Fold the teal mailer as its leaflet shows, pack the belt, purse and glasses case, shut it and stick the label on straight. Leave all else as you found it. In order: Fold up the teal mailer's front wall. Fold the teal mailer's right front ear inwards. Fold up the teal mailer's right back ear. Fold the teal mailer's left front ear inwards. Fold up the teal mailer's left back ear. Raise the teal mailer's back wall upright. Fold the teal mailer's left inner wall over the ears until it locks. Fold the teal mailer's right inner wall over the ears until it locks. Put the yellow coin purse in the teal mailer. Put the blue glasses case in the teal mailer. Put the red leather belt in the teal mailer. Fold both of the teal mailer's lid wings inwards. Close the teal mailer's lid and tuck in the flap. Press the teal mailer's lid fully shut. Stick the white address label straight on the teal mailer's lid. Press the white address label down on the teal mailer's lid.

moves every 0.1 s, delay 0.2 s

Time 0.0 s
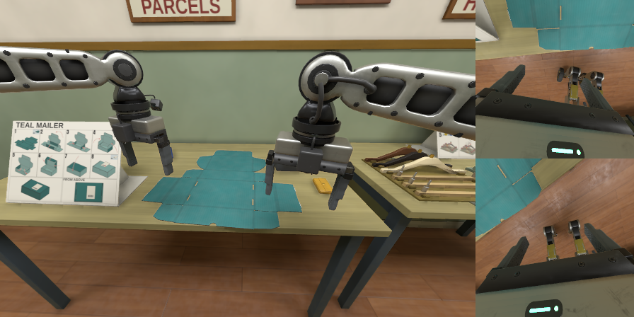C527 R531555313500600500593500464110e589514271 L445551337500600500593500464110e395500285

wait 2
L500500502502501500500
L500501505504503499500
L499502509506505498500e496503497
L499502512508507497500e495503495
L500500515511509497500e493506494
L501500518514512497500e492508494
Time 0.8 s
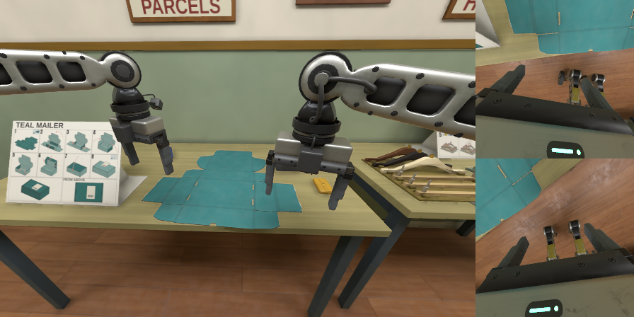C527 R531555313500600500593500464110e589514271 L445552340502600507591501459110e393502284

L502499521516514497500e491509493
L503496524519516498500e490511493
L505493525522519498500e489514492
L509490525525521499500e489516492
L513486525528523501500e489518493
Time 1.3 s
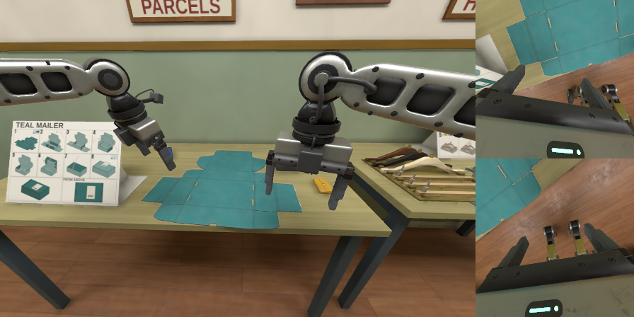C527 R531555313500600500593500464110e589514271 L446551351513593535577512438110e388507280

L517480524530525502500e490519494
L522475520533527503500e490521494
L528469515537528505500e491525497
L532462509541528507500e493525499
L532457505544526508500e494528501
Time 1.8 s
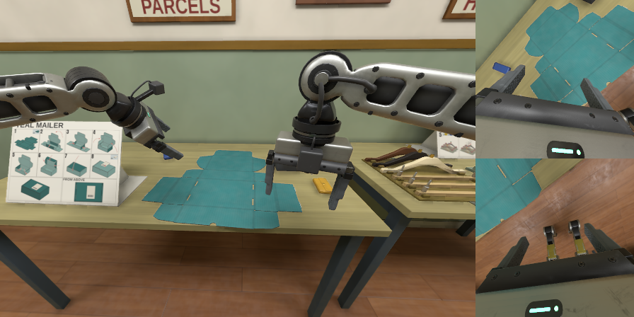C527 R531555313500600500593500464110e589514271 L455540364537562569542555428110e383518277

L528452502547523509500e497528504
L520451503549518510500e499528507
L513455503548513510500e501526510
L510462503546509511500e504526511
L511470500546507513500e506524515
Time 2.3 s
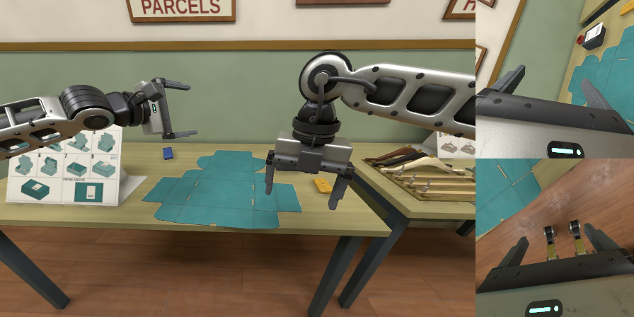C527 R531555313500600500593500464110e589514271 L469518366562510578508598482110e381530278

L516478494546507515500
L524486487546507517500
L530495481546508519500
L535505475546509521500
L539516471546511522500e516509522
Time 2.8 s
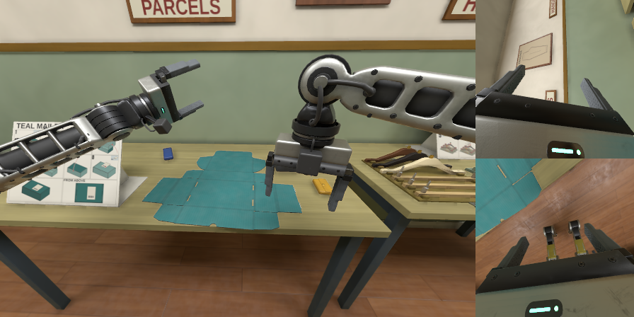C527 R531555313500600500593500464110e589514271 L478503363578467554486575565110e385543286

L541527469546513522500e517506522
L540536469545514523500e518501522
L537545469544515524500e518497521
L531552472542517525500e518495520
L523556477540519525500e520493520
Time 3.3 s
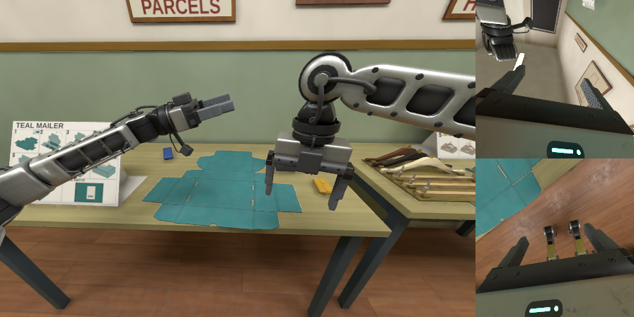C527 R531555313500600500593500464110e589514271 L499514348597477505492489599110e394546298

L514559483538520525500e519490518
L506559488536521526500e519486517
L498555495534521526500e520487516
L490549501532521526500e518484514
L484543506529521526500e517483512
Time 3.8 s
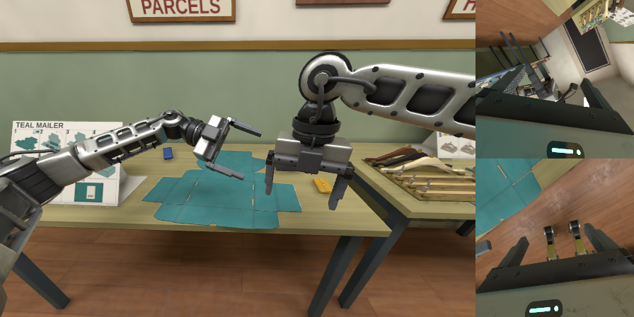C527 R531555313500600500593500464110e589514271 L510547336587540471550431552110e407540310

L480534511526520525500e517483510
L477527514523519524500e515483508
L474520516521518523500e513483506
L474512518518516521500e512485505
L476506517515513520500e510485503
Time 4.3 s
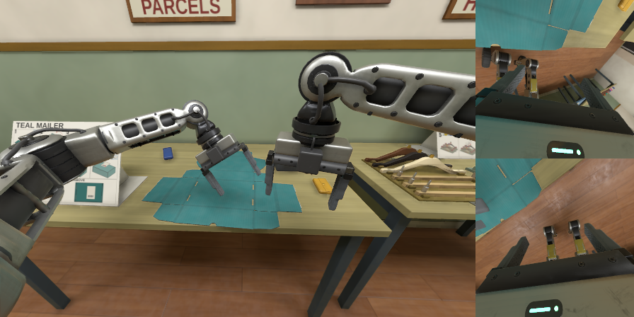C527 R531555313500600500593500464110e589514271 L501567340549584476586449497110e414533315

L478503516512510518500e510487503
L480499515510509515500e508489502
L483497512508507513500e508490502
L487497509506505510500e505493501
L492498506503503507500e503495500
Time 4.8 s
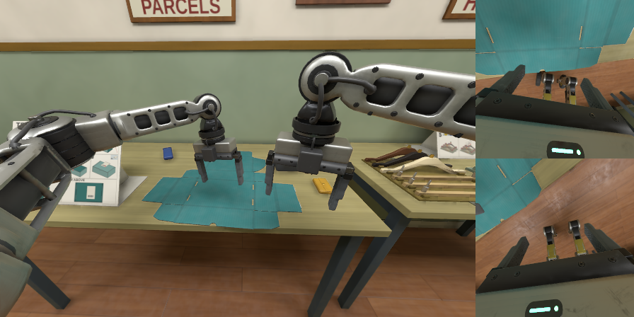C527 R531555313500600500593500464110e589514271 L487570350509599495592490463110e420524317

L495499503502502504500
hold
L500500501
hold
hold
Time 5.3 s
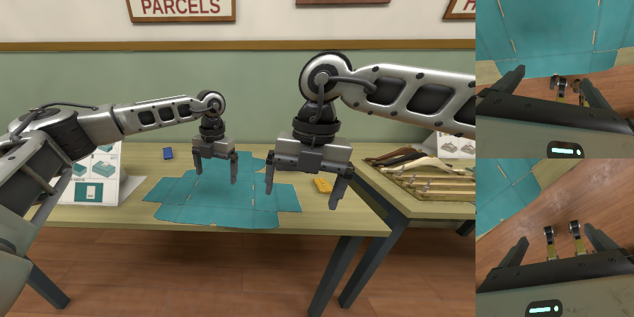C527 R531555313500600500593500464110e589514271 L484569352500600500591500459110e421522317

B501500501
B508500510
L500500500 B522500525
L499501501 B536501542
B547503555
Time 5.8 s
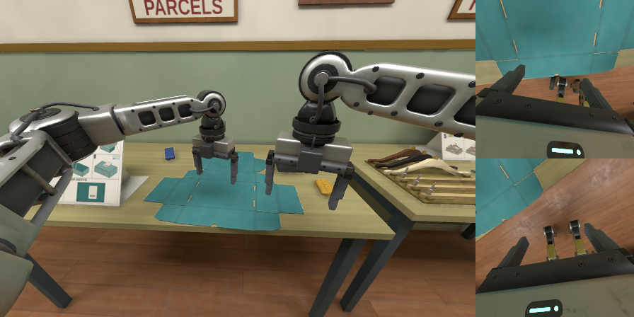C527 R531554313500600501593500464110e589514272 L484568353500600501591500459110e422523318

R499500501 B553503562
R498500501 L499500500 B553503562
B548502556
L499500499500499500500 B539502546
L500500499 B526501531
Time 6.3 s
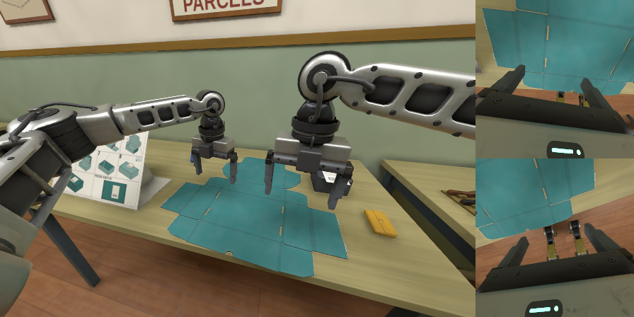C527 R531555313500600500593500464110e588514271 L483569352500600500591500459110e421522316

R501500499 L501499499500500500500 B511501513
R502499498 L502498499
R501499498
hold
hold
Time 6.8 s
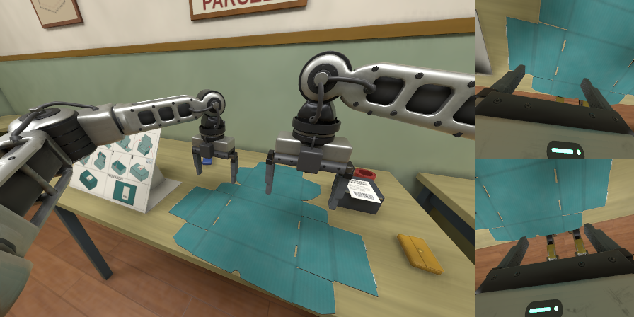C527 R531555313500600500593500464110e589514271 L484568352500600500591500460110e421523317

hold
R489511500501513500496 L516517504500500500494
R478521499501527501491 L533534508500500500487
R475525500501531501500 L539541510
R475525499502531501496 L538540509500500500494
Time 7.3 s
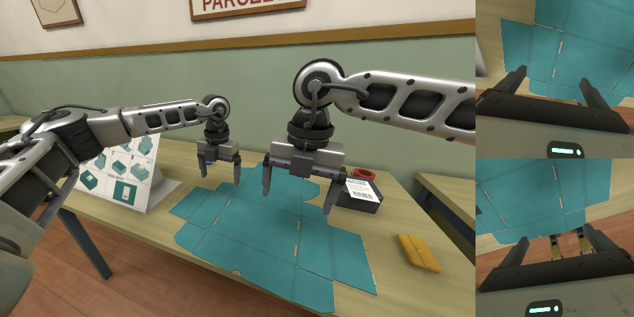C527 R527559312500600501584501446101e587515273 L491576354500600500591500460097e428525320

R475525499502531501500 L536539509
R475525499502532501495 L533538509
R475524500502532501500 L522532506
R475524499502531501496 L511525503
R475524499502531501500 L504517501
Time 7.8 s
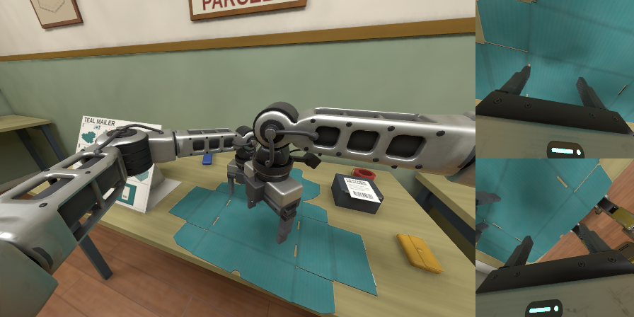C527 R512573312500600505539504408092e577518277 L509597358500600499591500460091e446535324

R475524499501531501495 L501512500
R475524500501531501500 L499513500
R475525500502531501497 L499520500
R478526501502528501500 L499521500
R484526502501523501500 L498521499
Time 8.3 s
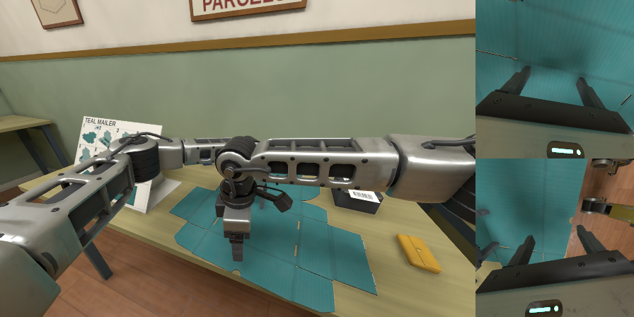C527 R500585312502600507487507401080e567522282 L510601360500600501591500460091e448537324

R491525503500514501500
R497523504
R500515503500500500500
hold
hold
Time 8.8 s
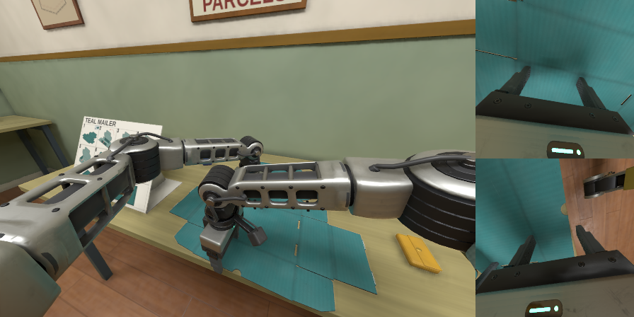C527 R494598312504600508459509409080e558528284 L510601360500600501592500460091e448537325

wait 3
R501501502
R501501503
hold
hold
R500502502
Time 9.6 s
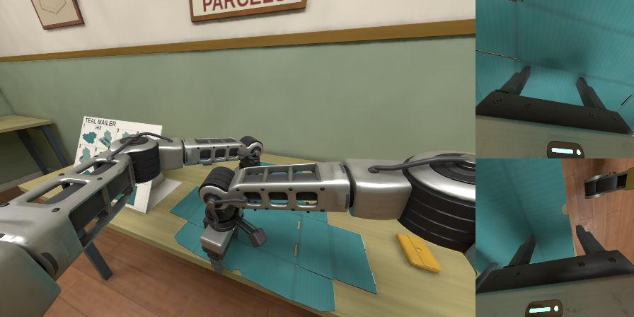C527 R494599313504600508460509409080e558528284 L510601360500600501592500460091e448537325

hold
R501503503
R502507505
R504508508
R505505513
R505501513
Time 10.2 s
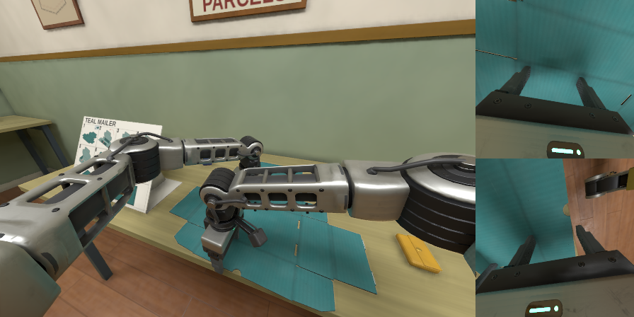C527 R494600314504600508460509409080e558529284 L510601360500600501592500460091e448537325

R505499511
R504495509
R504492509
R504490510
R505488511502501499507
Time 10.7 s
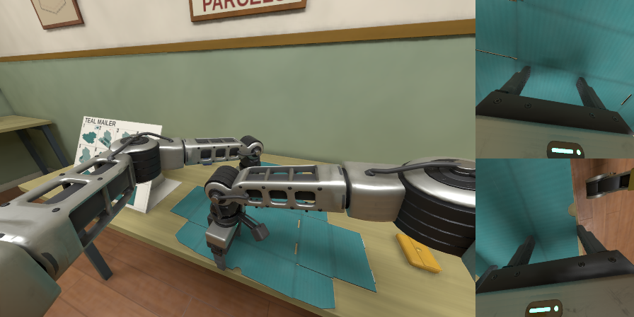C527 R495599316503600506461507408083e559530284 L511601361501600502591500460091e448537324

R506487513
R506486515
R507486517
R509486520
R507489512503501499500
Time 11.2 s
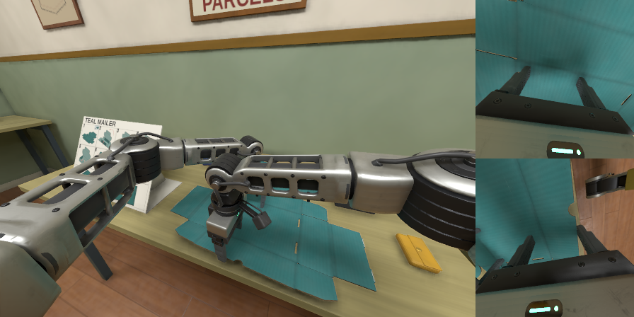C527 R496593318503600506461506408084e559527284 L511601361501600502591500460091e448537324

R503494495
R506505481e513491497
R514519474
R524526478
R528525485
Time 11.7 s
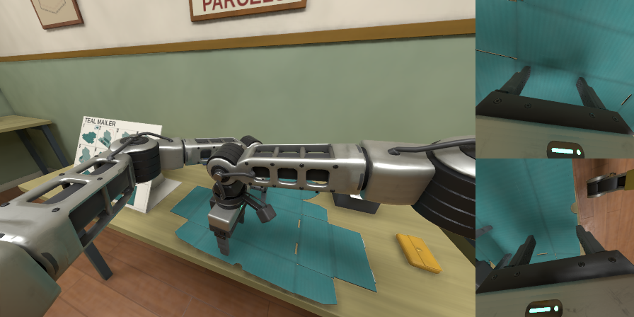C527 R498589316503600508460509409080e562523283 L511601360501600502592500460091e448537324

R523517491
R511508497
hold
hold
hold
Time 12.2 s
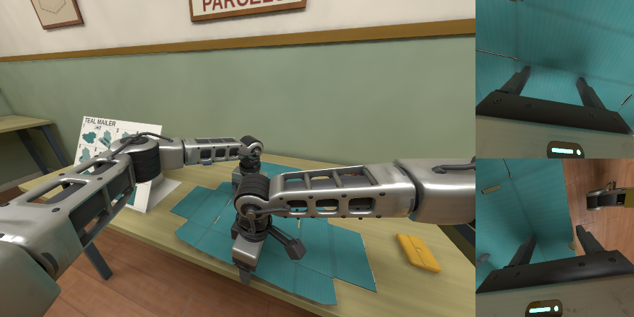C527 R509599308503600508460509409080e574525281 L511601360501600502592500460091e448537324

R502502506
R505501511
R505495510
R503488507500500500489
R503484508
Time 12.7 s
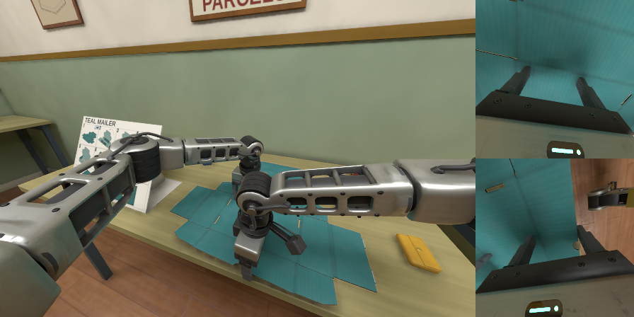C527 R510598310503600508460508409081e574526281 L511601360501600502592500460091e448537324

R504482510501500500479
R504482511505501498500
R505483514509501496485
R505485515510500496500
R507489518510501496492
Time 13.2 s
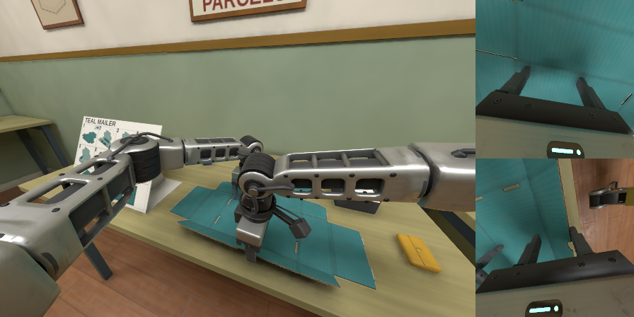C527 R512588312506599513461514409044e574520280 L511601361501600502592500460091e448537324

R507493518510501496500
R508497519510500496500
R509500522510500495500
R511503525510501495500
R511507525510501495500
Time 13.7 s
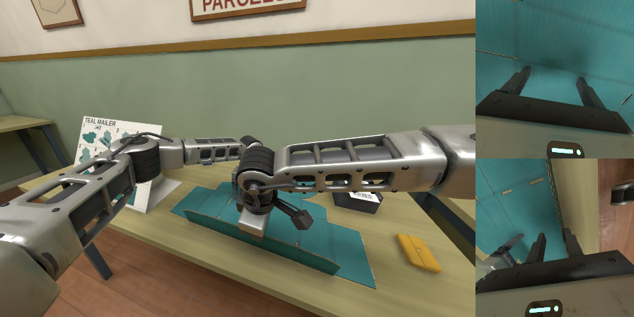C527 R515584321513594530462533413037e573515279 L511601361501600502592500460091e448537324

R510510522510500496500
R508513518508500496500
R507511513505499497500
R509494496498495500500
R512476477492491503493
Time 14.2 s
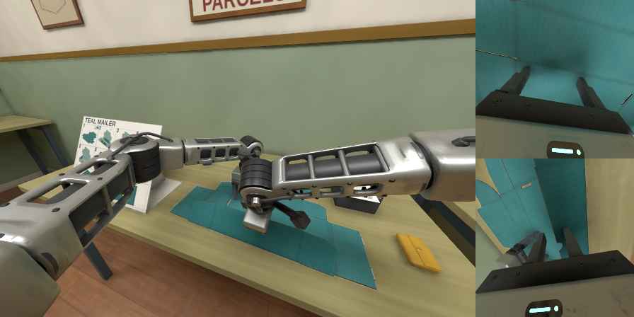C527 R519588330519588544465548419036e572516279 L511601361501600502592500461091e448537324

R517476466489488504500
R519487460487487504490e538489478
R520498456487488504500e537496478
R521502454487488504491
R522503453486488504500
